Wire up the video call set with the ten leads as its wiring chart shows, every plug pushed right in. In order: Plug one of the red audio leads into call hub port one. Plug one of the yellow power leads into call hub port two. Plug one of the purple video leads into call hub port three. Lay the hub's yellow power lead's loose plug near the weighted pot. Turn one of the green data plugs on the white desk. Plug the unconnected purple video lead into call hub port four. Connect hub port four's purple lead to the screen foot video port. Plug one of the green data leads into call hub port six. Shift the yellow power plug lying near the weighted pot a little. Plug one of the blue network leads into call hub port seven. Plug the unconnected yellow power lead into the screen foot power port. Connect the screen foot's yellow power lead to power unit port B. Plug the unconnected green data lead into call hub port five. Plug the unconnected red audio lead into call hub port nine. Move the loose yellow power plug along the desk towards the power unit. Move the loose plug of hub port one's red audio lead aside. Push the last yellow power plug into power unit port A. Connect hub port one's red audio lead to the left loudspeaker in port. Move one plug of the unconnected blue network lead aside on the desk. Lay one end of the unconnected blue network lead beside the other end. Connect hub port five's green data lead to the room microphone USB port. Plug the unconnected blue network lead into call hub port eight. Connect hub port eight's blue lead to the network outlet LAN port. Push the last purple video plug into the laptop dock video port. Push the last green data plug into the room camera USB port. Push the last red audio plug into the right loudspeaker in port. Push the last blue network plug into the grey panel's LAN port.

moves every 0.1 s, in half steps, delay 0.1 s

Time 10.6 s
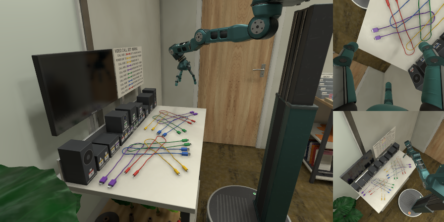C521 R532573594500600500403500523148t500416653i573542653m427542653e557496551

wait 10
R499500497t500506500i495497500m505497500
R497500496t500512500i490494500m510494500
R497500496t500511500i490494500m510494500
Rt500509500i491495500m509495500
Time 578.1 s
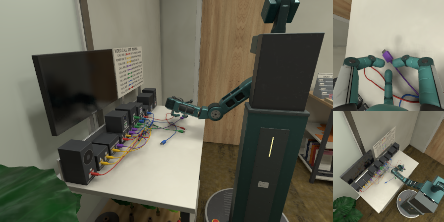C521 R526626561524581553467558426021t500482637i516510636m483510636e571599505

R501514512500518500500
R500522518499524502500
R500526518499522502500
R502524510500514500500
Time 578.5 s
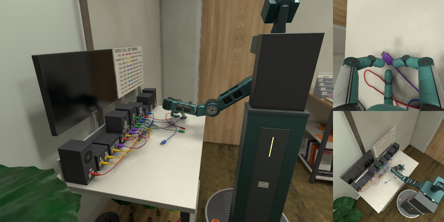C521 R526630564530581550457558431021t500482637i516510636m483510636e567594508

R501518503500506500500t500502500i498499500m502499500
R501510498t500505500i496498500m504498500
R501506498i496498500m504498500
R502504501t500504500i496498500m504498500
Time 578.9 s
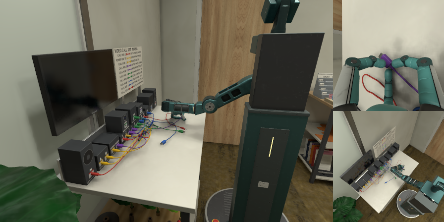C521 R527633565533581548454558433016t500485637i514508636m485508636e564589510

R503502504t500504500i496498500m504498500
R504502506t500504500i496498500m504498500
Rt500504500i501500500m504497500
R503502504t500500499i500500499m501499499
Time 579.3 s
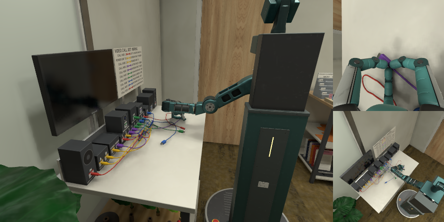C521 R527633565532581548454558433007t500489637i510506636m489506637e564590510

Rt500502498i496498497m505497496
hold
Rt500503499i495497498
Ri494497497m505497496
Ri494496496m506496495
Rt500502499i493496495m507496494
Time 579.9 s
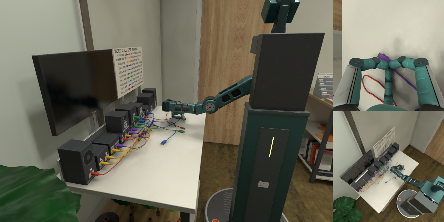C521 R527634565532581548454558433005t500491635i510506636m490506637e564590510

Rt500503499i492496495m508496494
Ri492495494m509495493
Ri491495493
Rt500504498i491495494m509495493
Ri490494493m510494493
Rt500505497m511494492
Rt500505497i489493491m512493491
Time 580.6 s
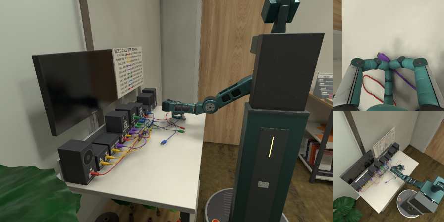C521 R527634565532581548454558433002t500494634i509505636m491505636e564590510

Ri488493490m512493490
R500500500t500506496i487493490m513492489
R500492500i486492489
R500484500t500507495m514492488
R500470500i485491488m515491488
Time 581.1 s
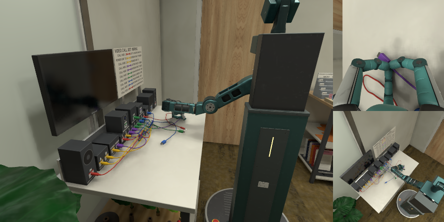C521 R527633565532581548454558433001t500495634i509505636m491505637e564590510

R499458497500496500500t500508495i484491487m516491487
R490456488500486500500
R481464479500476500500t500509493i483490485m517490485
R474472471501464498500t500510493i482490484m518490484
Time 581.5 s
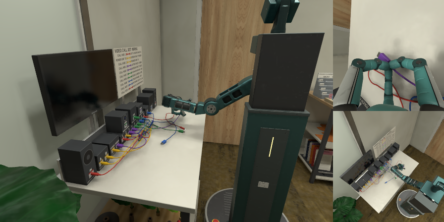C521 R526624564529582550459558429001t500495634i509505637m491505637e566592509

R469478464501454498500
R466482460502452501500
R465482459502450501500t500510492i481489483m519489483
R465482462500452500500
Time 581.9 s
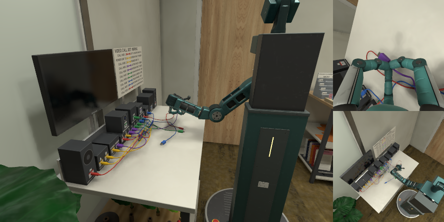C521 R518619556510581557485558420001t500495634i509505637m491505637e571600502

R470484467500458500500
R476490477500468500500
R485494486500480500500
R494496495499490502500
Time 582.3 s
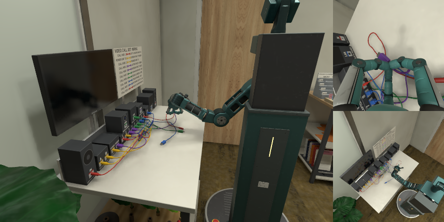C521 R511616550494581558508558419000t500495635i509505637m491505637e577605498

hold
R500500500
hold
Rt500511492
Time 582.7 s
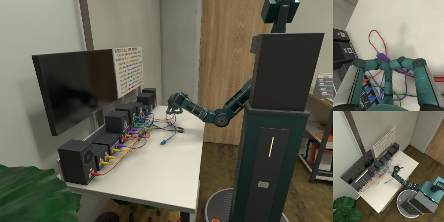C521 R511616549492582557510558419000t500495635i509505637m491505637e577606498

R501500498
R500500496 B502500499
R499500493 B504500499
R496500491 B505500500
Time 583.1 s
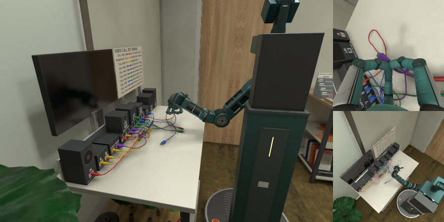C521 R511616549492581558510558419000t500495635i509505637m491505638e578606498

R497502489 B506500500
R497500485 B508500500
R497500480 B509500500
R497500480 B510500500
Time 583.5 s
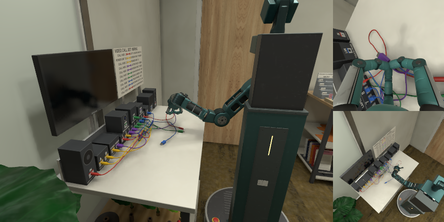C521 R511616549492581557510558419000t500495635i509505638m491505638e578606499

R497500480 B511500500
R494500477 B512500500
R493500474 B513500500
R494500472 B514500500
